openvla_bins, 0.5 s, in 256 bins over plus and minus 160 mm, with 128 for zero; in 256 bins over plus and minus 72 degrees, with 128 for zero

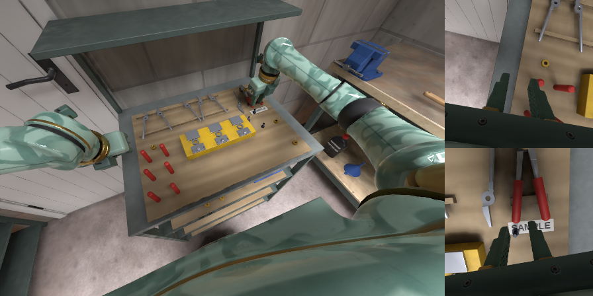R 147 -202 639, -10 41 91, 85 -43 29, 29. L -295 12 428, -20 10 97, 91 -34 23, 30. Base. Camera 483, 0 -56 -83

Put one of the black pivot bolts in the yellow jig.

122 133 125 128 134 137 66 128 128 128 128 128 128 69 128 128 128
